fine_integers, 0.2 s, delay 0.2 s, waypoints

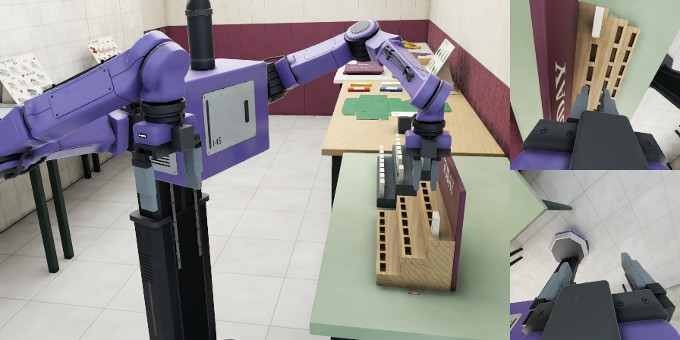R 328 -408 330, 0 0 -100, 0 -100 0, 94. L 561 163 193, 1 0 -100, -92 -40 -1, 26. Base. Camera 908 -959 648, -56 75 -34, 81 58 -4
32761,-40758,33023,-31407,0,-3,9400,56055,16253,19286,-26192,17245,-203,2577,0,0,0

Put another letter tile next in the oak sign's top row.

32821,-40777,32991,-31416,1,-8,9400,52521,22434,18482,-26212,17237,-86,2577,-1,-1,-1
